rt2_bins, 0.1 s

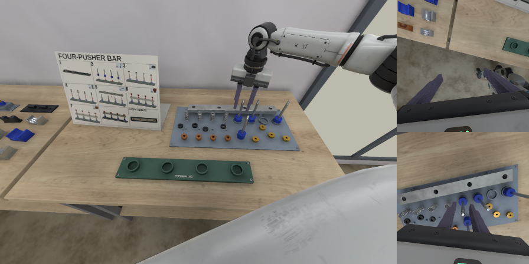R 522 -362 87, 0 0 -100, -67 -74 0, 40. L 392 442 257, 0 0 -100, 0 -100 0, 128. Base. Head -20 50. Camera 143 -26 480, 60 -22 -77, -34 -94 0

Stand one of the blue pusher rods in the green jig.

0 128 128 127 128 128 128 175 128 128 128 128 128 128 0 128 128 128 128 128
